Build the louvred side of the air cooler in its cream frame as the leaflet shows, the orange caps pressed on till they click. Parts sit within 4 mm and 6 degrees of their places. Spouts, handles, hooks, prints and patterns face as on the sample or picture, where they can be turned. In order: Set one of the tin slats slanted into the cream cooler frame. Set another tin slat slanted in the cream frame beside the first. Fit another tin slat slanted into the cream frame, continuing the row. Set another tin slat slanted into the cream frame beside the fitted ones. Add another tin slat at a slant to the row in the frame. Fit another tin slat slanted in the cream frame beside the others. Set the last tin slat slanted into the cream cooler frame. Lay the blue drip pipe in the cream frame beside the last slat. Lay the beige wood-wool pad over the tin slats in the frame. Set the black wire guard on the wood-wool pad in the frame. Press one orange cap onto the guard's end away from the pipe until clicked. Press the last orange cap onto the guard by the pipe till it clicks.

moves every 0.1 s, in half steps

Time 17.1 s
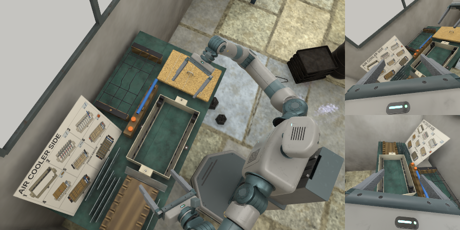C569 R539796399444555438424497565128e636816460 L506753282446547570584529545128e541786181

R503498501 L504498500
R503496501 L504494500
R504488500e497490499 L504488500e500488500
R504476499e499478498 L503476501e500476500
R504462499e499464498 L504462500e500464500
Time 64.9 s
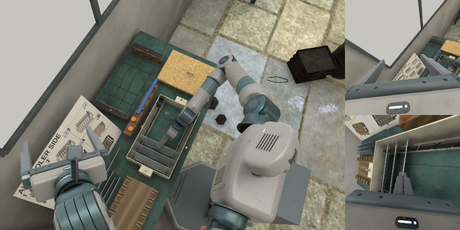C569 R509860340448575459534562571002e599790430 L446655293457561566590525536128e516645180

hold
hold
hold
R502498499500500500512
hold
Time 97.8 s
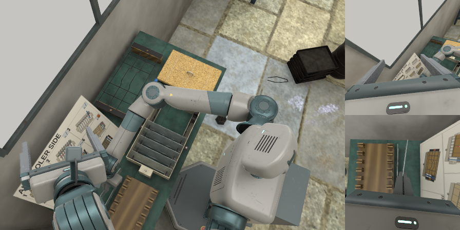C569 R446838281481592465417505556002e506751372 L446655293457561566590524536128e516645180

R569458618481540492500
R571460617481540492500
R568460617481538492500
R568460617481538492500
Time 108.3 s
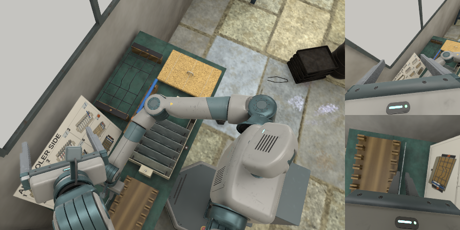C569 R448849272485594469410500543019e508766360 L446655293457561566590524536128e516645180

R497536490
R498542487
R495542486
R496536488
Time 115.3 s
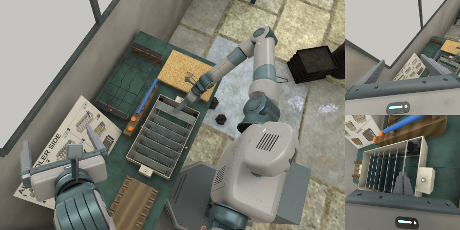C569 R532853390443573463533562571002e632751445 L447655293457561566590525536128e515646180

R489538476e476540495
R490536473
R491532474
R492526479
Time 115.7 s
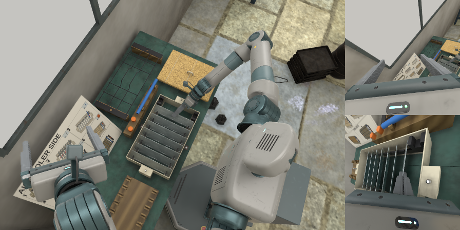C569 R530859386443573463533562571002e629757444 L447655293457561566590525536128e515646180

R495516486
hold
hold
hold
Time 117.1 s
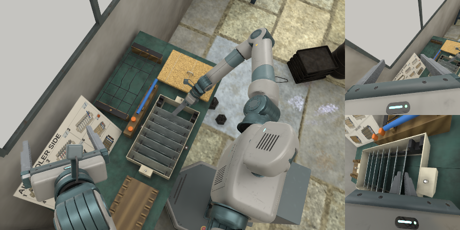C569 R532853389444574462531561573014e630754444 L447655293457561566590525536128e515646180

R514426519516468505526
R504434512519460506500
R493444510519456506500
R481454512519456506500
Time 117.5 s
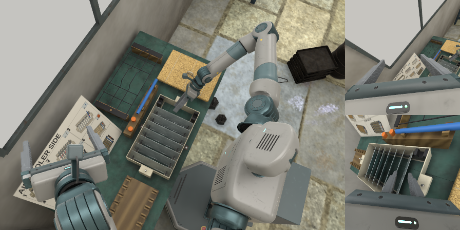C569 R532843392450576459513554583040e631744446 L447655293457561566590525536128e515646180

R472464516519456506500
R464470519520456507500
R460474523520454507500
R455478526520454507500e449504508
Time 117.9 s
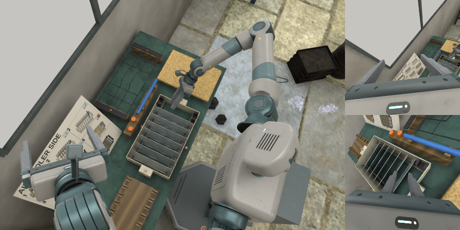C569 R527839395457579456490544589040e627744447 L447655293457561566590525536128e515646180

R453480528520456507500e443506508
R449482528520456507500e436504508
R448484531520456507500e435506506
R447484532520456507500e434508505
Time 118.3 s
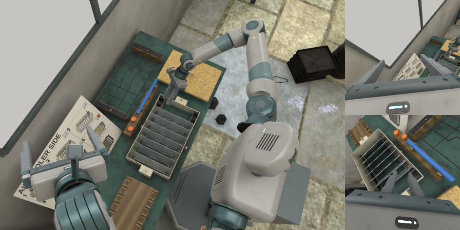C569 R518837400465582455466533588040e618744448 L447655293457561566590525536128e515646180

R445484534520456507500
R445486534520458507500
R445486534522458506500
R445486534522456506500
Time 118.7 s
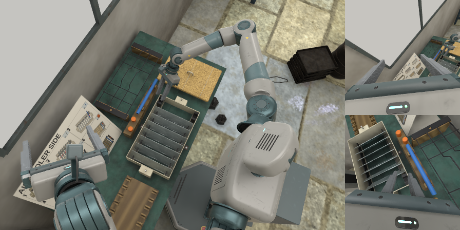C569 R509835406473586457445522580040e608746449 L447655293457561566590525536128e516646180

R445486534522456506500
R446486535522456506500
R447488532520458507500
R448492531520456507500
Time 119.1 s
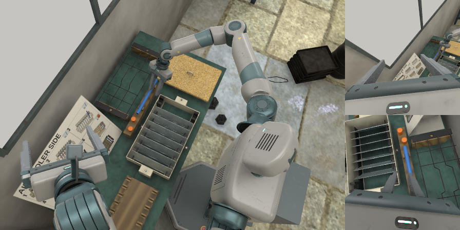C569 R500833412479590461426512566040e597746448 L446655293457561566590525536128e516646180

R455500526520458507500
R463510518520460507500
R475522506519464506500
R486526498515470504500
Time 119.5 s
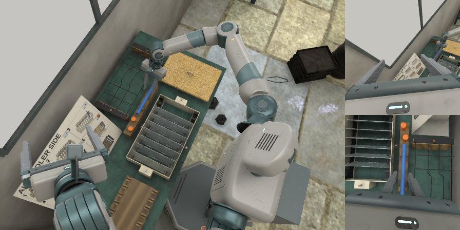C569 R494835415484593467413503549040e587747446 L446655293457561566590525536128e516646180

R494522495511478504500
R499514496507488502500
hold
hold
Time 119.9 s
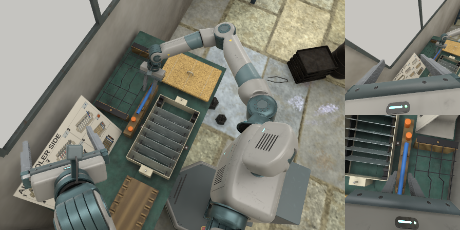C569 R494837414486594469410500543040e585749446 L447655293457561566590525536128e516646180

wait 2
R499506496
R497514492
R494528489
R492538486
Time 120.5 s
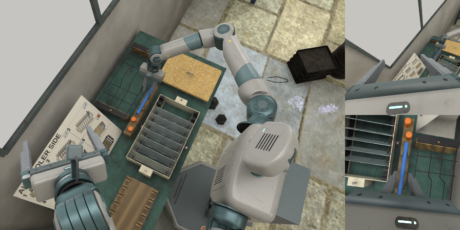C569 R493840414486594469410500543040e584750445 L447655293457561566590525536128e516646180

R494544485
R495544484
R496538485
R496528488e482508493
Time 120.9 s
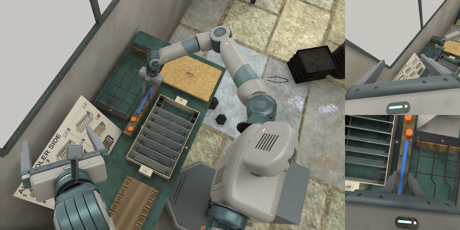C569 R492847411486594469410500543040e581753444 L446655293457561566590525536128e516646180

R500518493e486504495
hold
hold
R502498499500500500461
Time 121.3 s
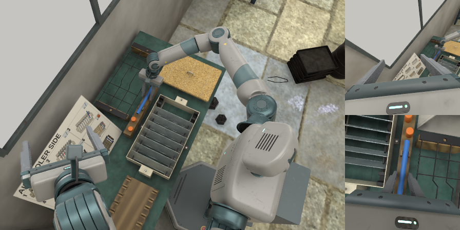C569 R492849411486594469410500543040e580754443 L447655293457561566590525536128e516646180

hold
hold
hold
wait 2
R502484499
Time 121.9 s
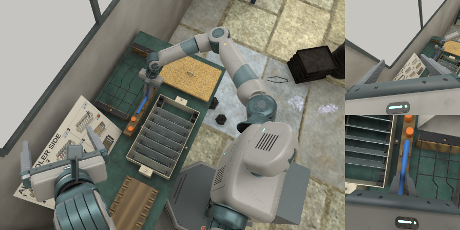C569 R492849411486594469410500543017e580754443 L447655293457561566590525536128e516646180

R502468499500502500500
R503446500500512500500
R504432502500524500500
R514440499500538500500
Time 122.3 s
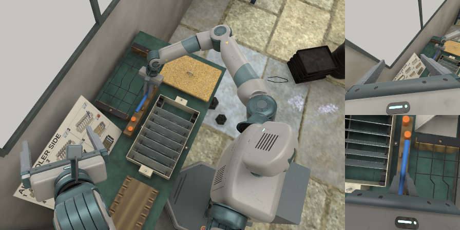C569 R492843411484594470412500547017e582751445 L446655293457561566590525536128e516646180

R525456494500544500500
R538476487498550501500
R547490482498550501500
R553498480498552501500
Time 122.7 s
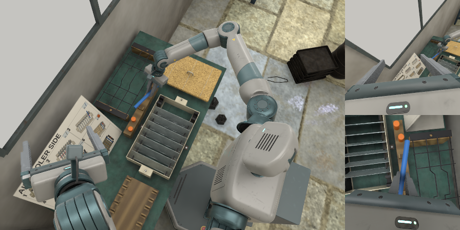C569 R496838410477594475427500568017e591748447 L447655293457561566590525536128e516646180

R557502480500552500500
R559504478500552500500
R560508477500552500500
R560508477498552501500
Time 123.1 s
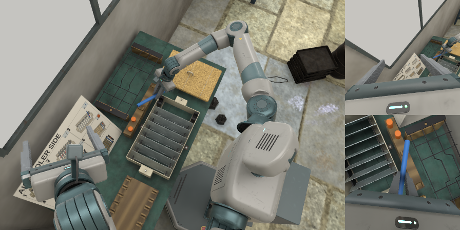C569 R505839407471594483450500586017e600747448 L447655293457561566590525536128e516646180

R562510476497552500500
R562510476497550500500
R563510478499552498500
R563510478500552500500e529506498
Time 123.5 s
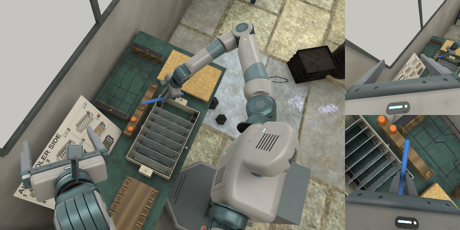C569 R515840403467594491476500597017e608749448 L447655293457561566590525536128e516646180

R565510476500552500500
R565510476500552500500
R565510476500552500500
R564510479500552500500
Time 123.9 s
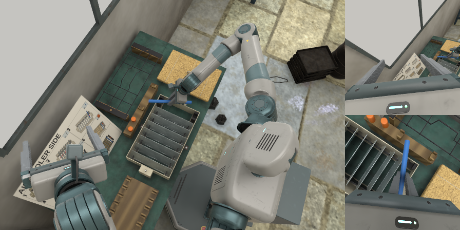C569 R525842400466594501504500600017e612751447 L447655293457561566590525536128e515646180

R563512480500552500500
R554516482500550500500
R544522485500546500500
R530522490500536500500
